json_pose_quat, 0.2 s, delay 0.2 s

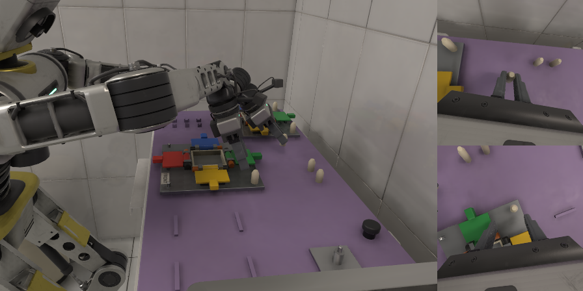R 540 -47 81, 35 -13 -93, -17 -98 8, 58. L 680 87 70, 65 -13 -75, -18 -98 1, 17. Base. Camera 378 -732 461, 13 89 -44, 99 -13 3
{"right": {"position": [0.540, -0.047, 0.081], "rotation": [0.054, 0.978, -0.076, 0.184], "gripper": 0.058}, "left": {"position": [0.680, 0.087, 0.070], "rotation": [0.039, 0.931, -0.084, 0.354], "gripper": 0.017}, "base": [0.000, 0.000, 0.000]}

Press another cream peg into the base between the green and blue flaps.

{"right": {"position": [0.611, -0.123, 0.080], "rotation": [0.088, 0.946, -0.139, 0.278]}, "left": {"position": [0.599, 0.138, 0.075], "rotation": [-0.074, 0.912, 0.169, 0.366], "gripper": 0.000}}
